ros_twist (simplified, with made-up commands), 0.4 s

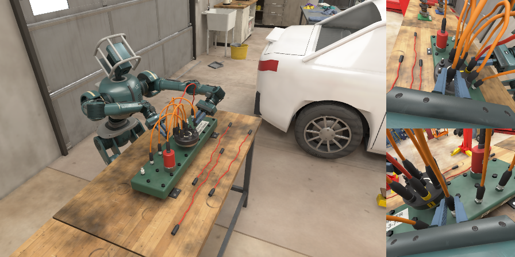R 494 -56 166, 86 -3 -51, -4 -100 -1, 18. L 604 66 234, -6 -87 -50, -100 6 1, 18. Base. Camera 1467 -901 990, -57 63 -53, 75 66 -2

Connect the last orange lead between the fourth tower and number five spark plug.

right_twist: {linear: {x: -0.001, y: 0.000, z: -0.040}, angular: {x: 0.00, y: 0.00, z: 0.00}}
right_gripper: {position: 0.000}
left_twist: {linear: {x: 0.000, y: -0.001, z: -0.044}, angular: {x: 0.00, y: 0.00, z: 0.00}}
left_gripper: {position: 0.000}
cmd_vel: {linear: {x: 0.000, y: 0.000}, angular: {z: 0.000}}
